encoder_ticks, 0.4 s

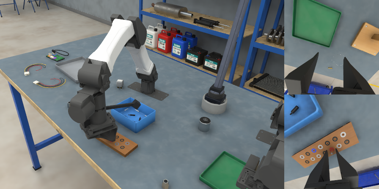R joints 13 35 79 66 90 35, 427 -190 31, 0 0 -100, 37 93 0, 24. L joints 1 27 73 83 90 1, 398 294 114, -5 0 -100, 0 100 0, 75. Camera 896 277 606, -69 -50 -53, -60 80 2
2196,2445,2952,2797,3072,2442,24,2058,2359,2875,2988,3070,2057,75

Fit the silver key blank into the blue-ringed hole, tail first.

2196,2445,2952,2797,3072,2446,18,2058,2359,2875,2988,3070,2057,75
